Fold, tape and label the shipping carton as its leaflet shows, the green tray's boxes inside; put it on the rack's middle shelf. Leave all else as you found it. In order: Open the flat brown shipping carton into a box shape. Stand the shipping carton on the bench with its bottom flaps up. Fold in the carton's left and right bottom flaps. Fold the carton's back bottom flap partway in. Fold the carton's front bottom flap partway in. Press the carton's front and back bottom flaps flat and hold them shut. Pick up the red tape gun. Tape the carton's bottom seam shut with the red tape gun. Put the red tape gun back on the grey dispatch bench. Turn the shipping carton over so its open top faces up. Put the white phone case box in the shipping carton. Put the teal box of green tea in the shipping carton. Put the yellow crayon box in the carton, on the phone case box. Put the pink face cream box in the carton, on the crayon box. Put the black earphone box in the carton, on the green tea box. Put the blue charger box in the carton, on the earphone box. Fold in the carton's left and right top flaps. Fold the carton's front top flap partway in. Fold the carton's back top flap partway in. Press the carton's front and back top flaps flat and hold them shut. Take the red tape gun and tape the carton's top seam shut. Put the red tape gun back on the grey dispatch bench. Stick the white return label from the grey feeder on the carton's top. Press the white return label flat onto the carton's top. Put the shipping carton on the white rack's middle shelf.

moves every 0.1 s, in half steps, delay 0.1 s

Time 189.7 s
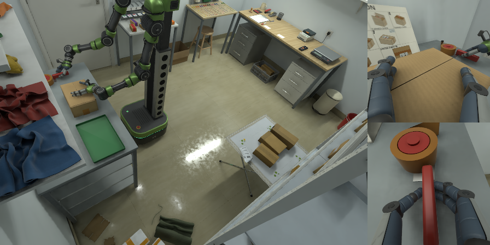C550 R275827608444571456438500579017t500483645i512517646m488517646e374756664 L339800546402521504506507600126t500575646i512426647m488426647e460762573

R508430506471500537500
R510420506468500540500
R510420508466500542500
R512420508464500543500
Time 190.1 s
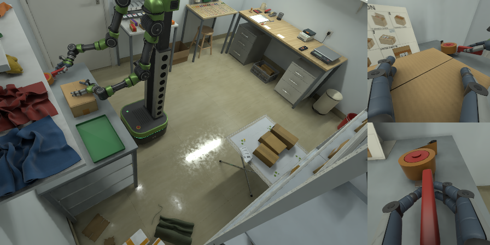C550 R276817608433553448438500578017t500483645i512516646m488517646e382759667 L339800546402521505506507600126t500575646i512426647m488426647e460762573

R512424510464500543500
R514428509464500543500
R514432509464500543500
R515434511464500543500
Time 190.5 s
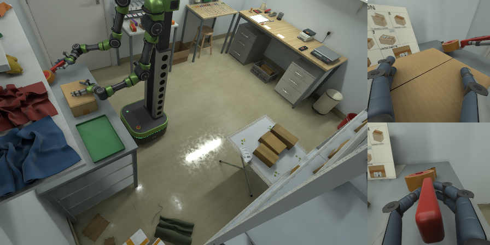C550 R278805609424527440438500578017t500483645i512516646m488518647e389762669 L339800546402521505506507600126t500575646i512426647m488426647e460762573

R517438513466500542500
R517442513466500542500
R520446514466500542500
R520448514464500543500 Lt500501499
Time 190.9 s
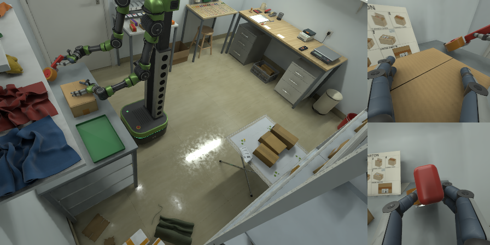C550 R280795611422499438438499578017t500483645i512516646m488518647e392762670 L339800546402521505506507600126t500575646i512426647m488426647e460762573

R520452516464500543500
R520456516466500540500
R515470513476502530500
Lt500501500
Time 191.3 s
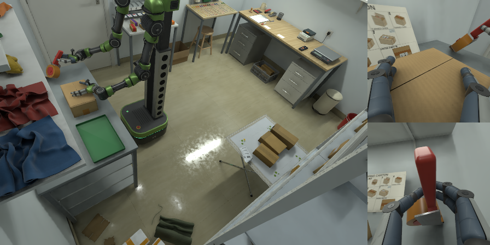C550 R283787614425471440438500578017t500483645i512516647m488518647e389762670 L339800546402521504506507600126t500575645i512426647m488426647e460762573

Rm500486494
R504494499
hold
R502498500498500500500
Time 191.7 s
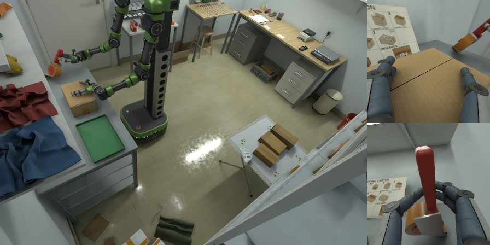C550 R284785614426465442438499579017t500483645i512517647m488518646e388761670 L339800546402521504506507600126t500575645i512426647m488426647e460762573

R502498500 Lm500495498
hold
R503492497t500518493i500485494m500483494
R510462490505500493500t500527486i500477489m500475489
R516424480509500486500t500531482i500474487m500472487
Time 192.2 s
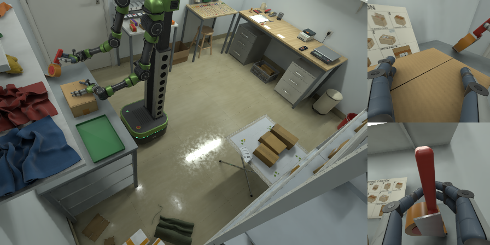C550 R284785614426465442438500579016t500484645i512516647m488518646e388761670 L339800546402521505506507600126t500575645i512426647m488426646e460762573

R524388472513500477500
R532362468516502472500t500530483i500473487m500472487
R535348463518502469500
R538342461520504469500 Lm500496499
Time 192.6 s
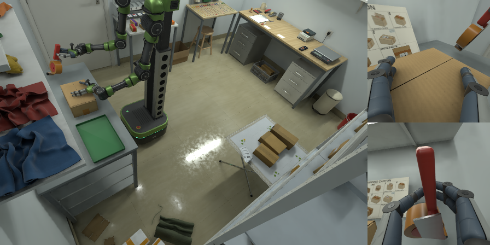C550 R287770610423480440438501579015t500485644i512516647m488517646e401764671 L339800546402521504506507600126t500575645i512426647m488426646e460762573

R545346453518504469500
R556360440518504469500
R571380423516504472500 Lm500497498
R584404407516502472500
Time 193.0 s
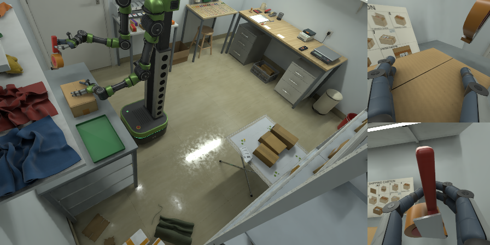C550 R294748602420501440440503580015t500485644i512516646m488517646e409764672 L339800546402521504506507600126t500575645i512426647m488425647e460762573

R591426396515502474500
R598442388513502477500
R599452386512502479500 Lt500501500
R599458384508502482500
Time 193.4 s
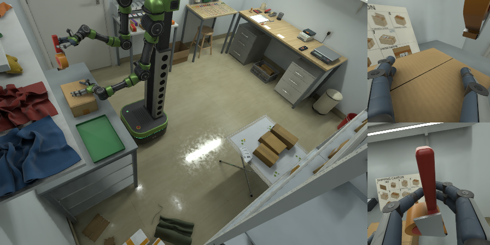C550 R307737585420517442442504581015t500485644i512516646m488517646e410764672 L339800546402521504506507600126t500575645i512426647m488426646e460762573

R598466380507500484500
R598476378503500487500
R595482374 Lm500497499
R595490374
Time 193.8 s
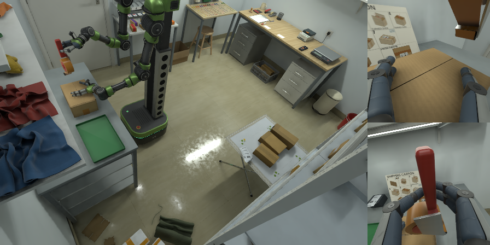C550 R322733567421526444443505582015t500485644i512516646m488518646e406764667 L339800546402521504506507600126t500575646i512426647m488426646e460762573

R594492372497498497500
R594494372
R594494372
R594494372498498498500
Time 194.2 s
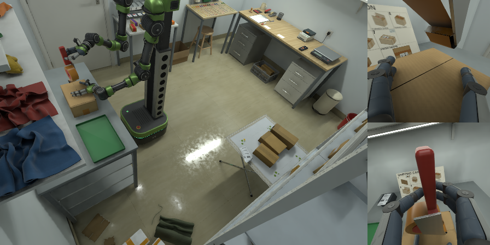C550 R336732546422527444443507582015t500485644i512516646m488518646e404763659 L339800546402521504506507600126t500575646i512426647m488426647e460762573

R594494372
R594494372496500499500t500529484i500473486
R594494372
R594494372495498497500
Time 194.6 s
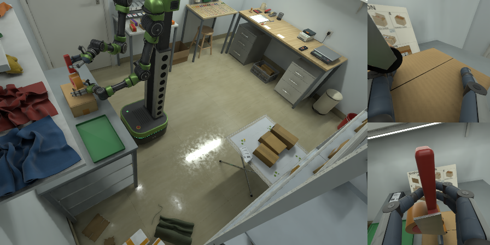C550 R350732526422527444444508582015t500484644i512516646m488518646e403760647 L339800546402521504506507600126t500576646i512426647m488426647e460762573

R593498375 Lt500500499
R591504375497498497500
R577530397495498497500 L505512503497500497500
R554574430493498495500
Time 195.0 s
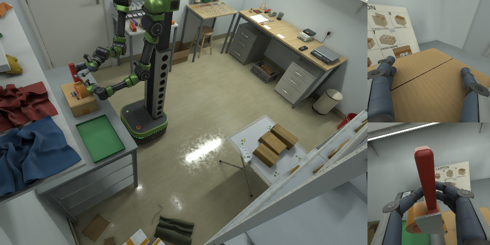C550 R364732506422527443444510582015t500484644i512516646m488517646e406755632 L339800546402521504506507600126t500576645i512426647m488426647e460762573

R529590467493498495500
R510570492
R502536502
Lt500500501m500497498
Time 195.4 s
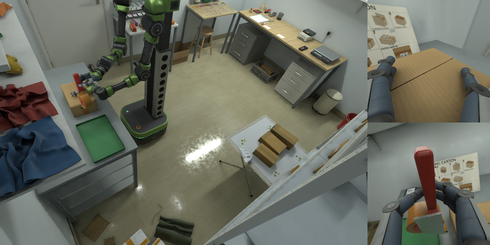C550 R369743499423527442443513581015t500484644i512516646m488517646e408753629 L339800546402521504506507600126t500575645i512426647m488426647e460762573

hold
hold
R500498502
Lt500499500
Lm500496499
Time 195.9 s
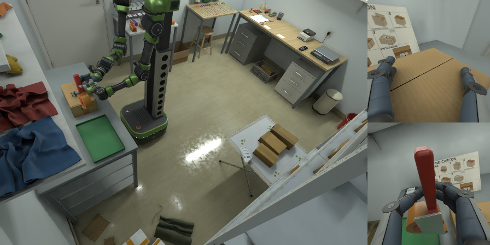C550 R369745499423527442443513581015t500484644i512516646m488517646e408754630 L339800546402521505506507600126t500575646i512426647m488426646e460762573

R499496504
hold
hold
Lm500497499
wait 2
R491532514495508495500
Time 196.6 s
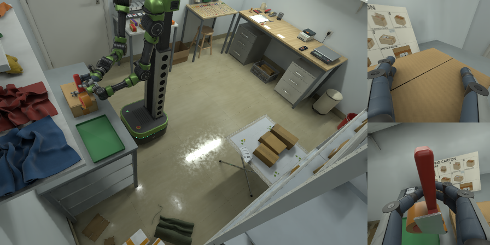C550 R369744500423527442443513581015t500484644i512516646m488517646e408754630 L339800546402521504506507600126t500575645i512426647m488426647e460762573

R483566524492514494500
R475596534490520490500
R473598535492522492500
R479574527504516501500
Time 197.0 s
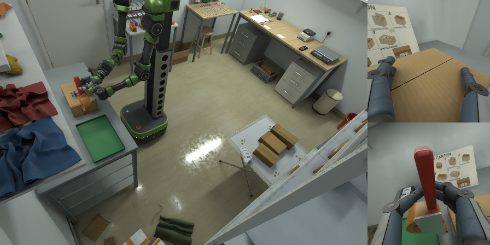C550 R366754503420528447450518585015t500484644i512516646m488517646e408755632 L339800546402521504506507600126t500575645i512426647m488426647e460762573

R486542520517510513500t500529485i500473486m500471486
R492516512530504522500
R494504510534502525500 Lm500498499
R495500507539500526500
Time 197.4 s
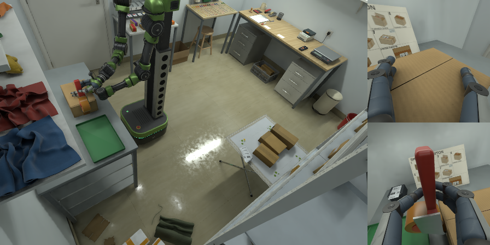C550 R364762506415527454454507588015t500484644i512516646m488516646e408756634 L339800546402521504506507600126t500575645i512426647m488426647e460762573

R494500510539500526500
R494500510541500528500
R494500512539500526500i500470484m500475487
R492490512529500520500
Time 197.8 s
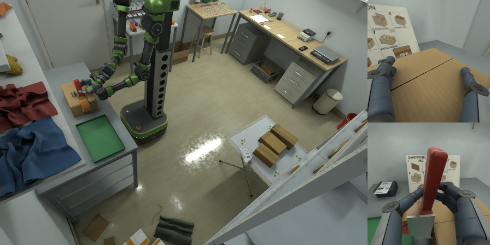C550 R363762507412524459454484588016t500483644i512519647m488514645e409755632 L339800546402521504506507600126t500575645i512426647m488426647e460762573

R492478512i500468483m500477488
R490468512510500506500
R491462514505502503500 Lt500499501
R491462514502502502500
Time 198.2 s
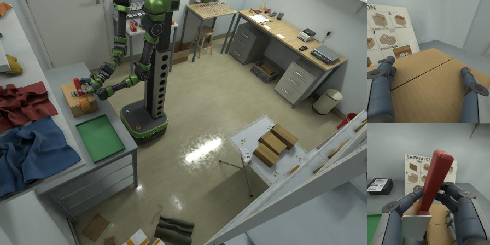C550 R362759508411522460455476586017t500483645i512520647m488513645e409754631 L339800546402521504506507600126t500576645i512426647m488426647e460762573

R491462514502502502500t500531484i500466482m500479489 Lm500497498
R490462512502502502500
R489462515500500500500
R481464527490500494500
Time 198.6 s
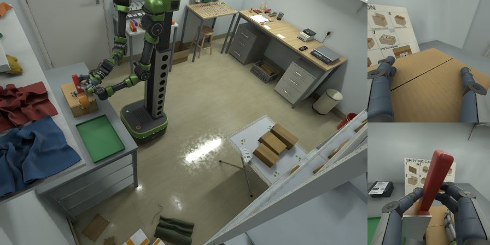C550 R362754509411523460455478587017t500483645i512520647m488513645e409755631 L339800546402521505506507600126t500575646i512426647m488426646e460762573

R472468541481500488500
R464474551473502481500 Lm500496499
R459478556469502478500
R455486563469502478500 Lt500499500
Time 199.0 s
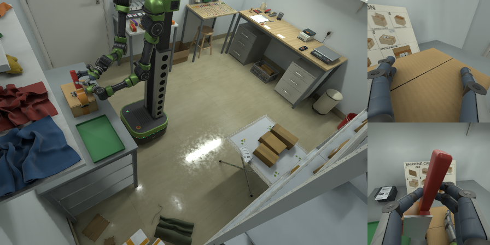C550 R358749514414526457454493588017t500483645i512520647m488513645e407757636 L339800546402521505506507600126t500575646i512426647m488426646e460762573

R450494571471502480500
R447502575471500482500 Lm500497499
R446506580473500481500
R441510585476500483500 Lt500499500
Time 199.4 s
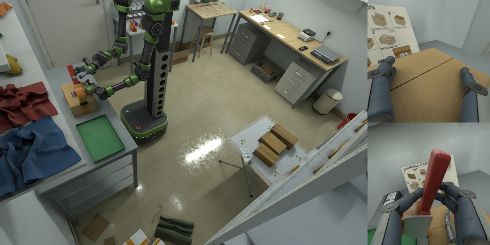C550 R351748524417528452454514588017t500483645i512520647m488513645e406760646 L339800546402521505506507600126t500575646i512426647m488426646e460762573

R440510587480502486500 L505510503495498497500
R454508568486502491500 L507504505485494497500
R472508541 L510496506477490497500
R489506517 L518496508475478497500m500499500
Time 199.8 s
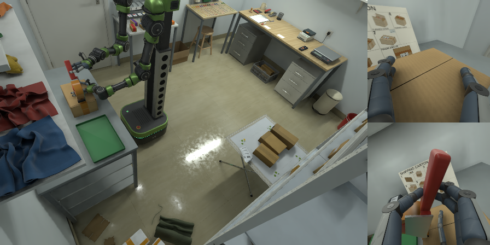C550 R343749536419529449456528585017t500483645i512519646m488514645e406763657 L339799546402521503505509599126t500575645i512426647m488424646e461762573

L525498509479468499500m500502501
L529502510487458497500
L531504511491454498500
L532506513493450497500t500499500
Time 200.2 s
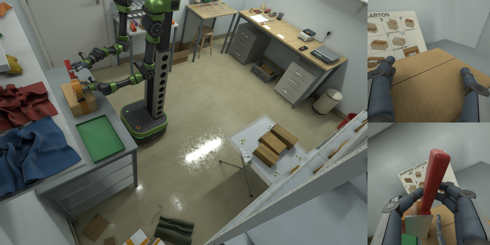C550 R342749537419528448456529585017t500483645i512519646m488514645e406763659 L342798547403522486489516598126t500575645i512426647m488425647e469764579

L530506516493450497500m500501500
L528508516493450497500t500500501
L528508516493450497500
L527510519493450497500
